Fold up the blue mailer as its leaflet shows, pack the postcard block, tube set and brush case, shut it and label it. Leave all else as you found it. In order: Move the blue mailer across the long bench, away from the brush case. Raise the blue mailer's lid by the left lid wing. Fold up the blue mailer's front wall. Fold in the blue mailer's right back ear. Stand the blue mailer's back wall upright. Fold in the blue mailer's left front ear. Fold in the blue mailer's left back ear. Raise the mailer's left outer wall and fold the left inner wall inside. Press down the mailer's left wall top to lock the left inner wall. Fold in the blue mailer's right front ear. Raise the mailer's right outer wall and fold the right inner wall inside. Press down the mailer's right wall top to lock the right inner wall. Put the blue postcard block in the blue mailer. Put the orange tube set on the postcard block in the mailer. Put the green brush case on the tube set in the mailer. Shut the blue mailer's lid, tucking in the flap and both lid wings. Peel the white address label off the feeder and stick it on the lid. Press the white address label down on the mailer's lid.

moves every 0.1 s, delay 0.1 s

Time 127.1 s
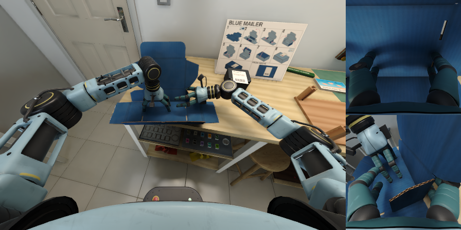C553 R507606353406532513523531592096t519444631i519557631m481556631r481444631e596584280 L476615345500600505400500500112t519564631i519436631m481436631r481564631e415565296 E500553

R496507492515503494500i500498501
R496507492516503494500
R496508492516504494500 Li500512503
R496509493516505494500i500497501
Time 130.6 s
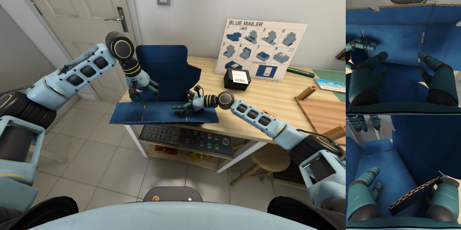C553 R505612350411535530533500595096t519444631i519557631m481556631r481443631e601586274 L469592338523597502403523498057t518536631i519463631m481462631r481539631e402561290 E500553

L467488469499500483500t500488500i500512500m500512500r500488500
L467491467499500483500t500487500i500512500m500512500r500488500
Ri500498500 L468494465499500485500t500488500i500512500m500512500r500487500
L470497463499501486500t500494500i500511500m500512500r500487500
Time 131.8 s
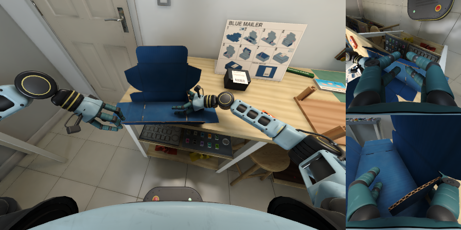C553 R506612351411535530532500595095t519444631i519556631m481556631r481444631e601586274 L446595305559580502420559499011t518514631i519487631m481486631r481513631e371554242 E500553

L500545495499500496500
L502545499500500496500
Rr500504501 L502536506
L502523513
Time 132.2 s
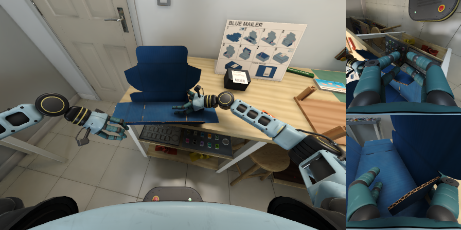C553 R506612351411535530532500595095t519444631i519556631m481556631r481443632e601586274 L446609303564577501423564499012t518514631i519486631m481486631r481514631e370554239 E500553

L494507523
L488497530500500500500
L489491532
Rr500504500 L495490531
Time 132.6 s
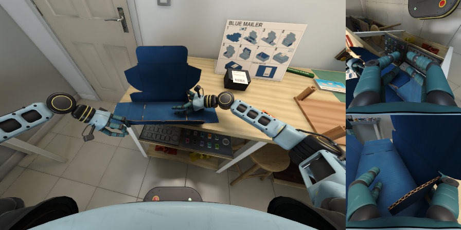C553 R506612351411535530532500595095t519444631i519556631m481556631r481444631e601586274 L444612311564577501423564499012t518514631i519486631m481486631r481514631e371558244 E500553

Ri500499500 L501489529
L505490528
L510491525e509509525
L516492522m500500499
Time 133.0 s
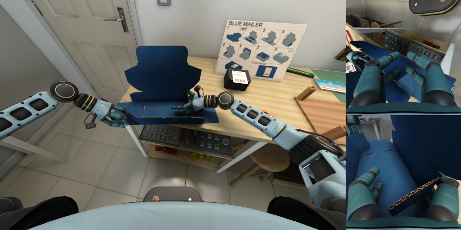C553 R506612351411535530532500595095t519444631i519556631m481556631r481444631e601586274 L444609319564577501423564499012t518514631i519486631m481486631r481514631e373563251 E500553

L520493520
L523494519m500499500
Rr500505502 L527496517
L532497514m500497501
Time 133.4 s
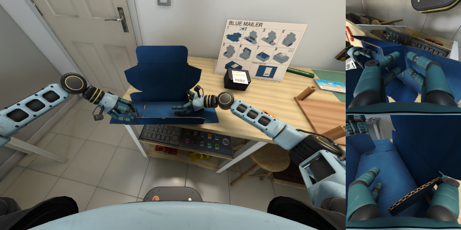C553 R506612351412535530533500595095t519444631i519556631m481556631r481444630e601586274 L449607326564577501423564499012t518514631i519486631m481488630r481514631e377566259 E500553

L535500508
L535502502
L532504495i500497501m500500501
L526505491
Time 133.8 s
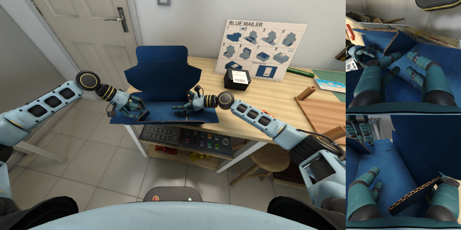C553 R506612350411535530532500595095t519444631i519556631m481556631r481444631e601586274 L461606330564577501423564499009t518514631i519488630m481485631r481514631e381569267 E500553

Rr500505502 L517504492i500496501m500501500
hold
Li500497501
L500500499
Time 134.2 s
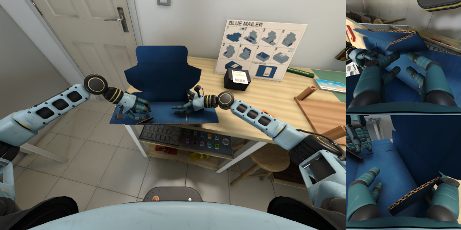C553 R506612350411535530532500595095t519444631i519556631m481556631r481444631e601586274 L467607327564577501423564499012t518514631i519486631m481486631r481514631e383571268 E500553

Li500498501
hold
Li500499501
Rr500505501
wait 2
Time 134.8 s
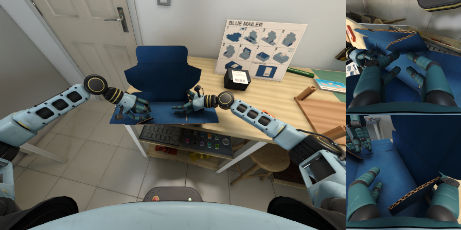C553 R506612350411535530532500595095t519444631i519556631m481556631r481444631e601586274 L467607327564577501423564499013t518514631i519485632m481486631r481514631e383571268 E500553

Li500501500
hold
L500501501
hold
Li500501499
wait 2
L482497500
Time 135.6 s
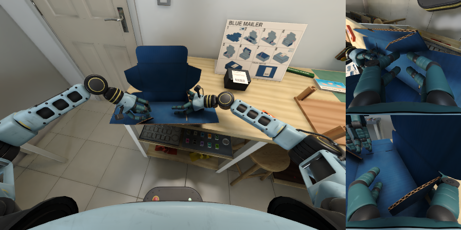C553 R505612350411535530532500595095t519444631i519556631m481556631r481444631e601586274 L467608328564577501423564499012t518514631i519486631m481486631r481514631e383571268 E500553

L464495500
L450496497
L447498494500500501500
L449497498500500504500
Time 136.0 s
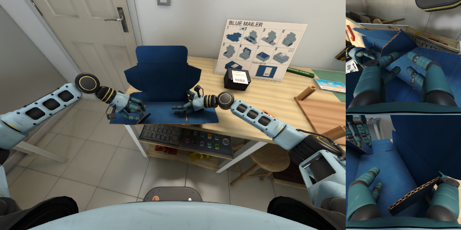C553 R505612350411535530532500595095t519444631i519556631m481556631r481444631e601586274 L458606327564577501423564499012t518514631i519486631m481486631r481514631e380569264 E500553

L454492507499499507500
Rr500505501 L464486522499497509500e502491509
L474482535499494510500
L483480545499492511500
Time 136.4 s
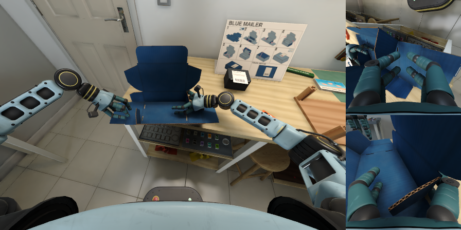C553 R506612351411535530532500595095t519444631i519556631m481556631r481444631e601586274 L443604329560580502420560498012t518514631i519486631m481486631r481514631e377565259 E500553

L488480551499491510500
L491484554500492509500
L492490556500493507500
L494499556
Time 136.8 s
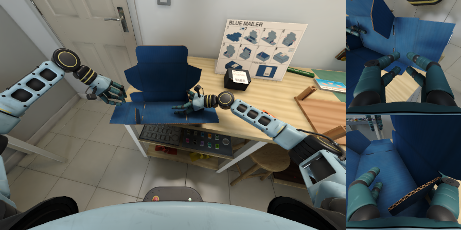C553 R506612350411535530532500595095t519444631i519556631m481556631r481444631e601586274 L437599342552585505415552491012t518514631i519486631m481486631r481514631e383564271 E500553

L496508554501496502500
L503520546501495497500
L510528536502494493500
L518534522504494487500
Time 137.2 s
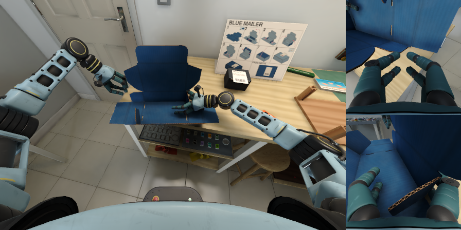C553 R505612350411535530532500595095t519444631i519556631m481556631r481444631e601586274 L435599362549587507414549486012t518514631i519486631m481486631r481514631e394564284 E500553

L524534510504495484500
L524526498504498487500e496518491
L520515490503501492500e493512490
L511506486502506497500
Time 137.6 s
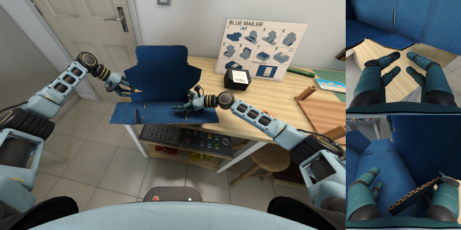C553 R506612350411535530532500595095t519444631i519556631m481556631r481444631e601586274 L442609367561579512423562483012t518514631i519486631m481486631r481514631e397570284 E500553

Rr500506502 L503502484502510499500
L498499484502513500500
L496499483502514500500
L500498474502511500500
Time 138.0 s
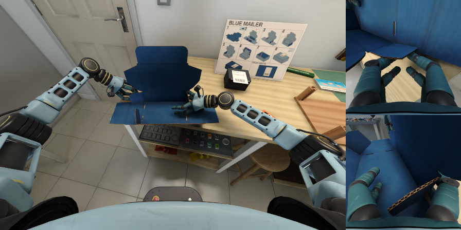C553 R505612350411535530532500595095t519444631i519556631m481556631r481444631e601586274 L444611362563577509424564492012t518514631i519486631m481486631r481514631e395572282 E500553

Ri500501500 L506498465503507500500
L513497465504504500500
L517498471505502500500
L521498478505501499500
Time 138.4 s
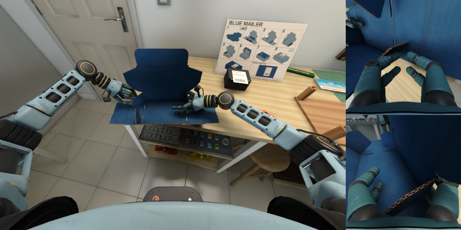C553 R506612350411535530532500595095t519444631i519556631m481556631r481444631e601586274 L446610353564577506423564502011t518514631i519487631m481486631r481514631e389573276 E500553

Rr500505501 L522499482506501499500i500499501
L524499484507501500500
Rr500505501 L527499487509500500500
L530499492510500500500i500498501e497500496
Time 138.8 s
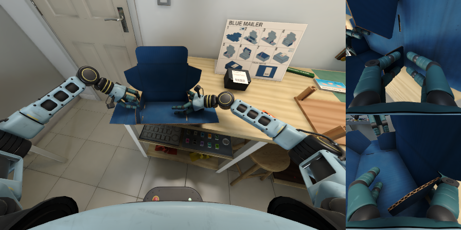C553 R506612350411535530532500595096t519444631i519556631m481556631r481444631e601586274 L453610346564576511423563507011t518514631i519487631m481486631r481514631e386573271 E500553

Ri500499500 L531500497510500499500i500499500
L529501504509501499500m500497501
L525501509508501500500m500496501
L517501508
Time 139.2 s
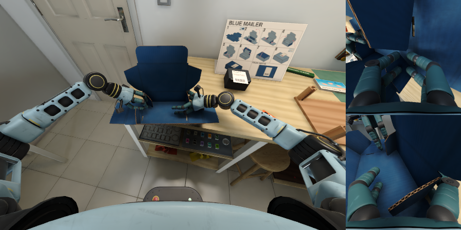C553 R505612350411535530532500595096t519444631i519557631m481556631r481444631e601586274 L462610345564575519423562514012t518514631i519486631m481489630r481514631e386574271 E500553

L509500505m500496501
hold
Lm500497501
hold
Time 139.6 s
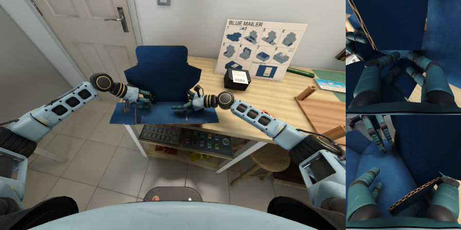C553 R505612350411535530532500595096t519444631i519556631m481556631r481444631e601586274 L466610347564574522423561517012t518514631i519486631m481486631r481514631e387575273 E500553

Ri500499500r500505502
hold
Lm500499500
hold
Lm500500501
Rr500505501 L490500499497500499500m500501500
L473500496492500499500
L457499497487500500500
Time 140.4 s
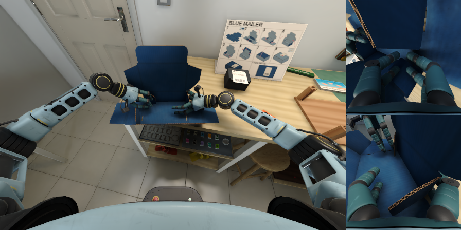C553 R505612350411535530532501595095t519444631i519556631m481556631r481444631e601586274 L465610347564574521423562516012t518514631i519486631m481484632r481514631e387575273 E500553

L450498501484500500500m500501500
L457498504486500500500m500501500
L473498503491500499500e506509503
L488499501e510520502
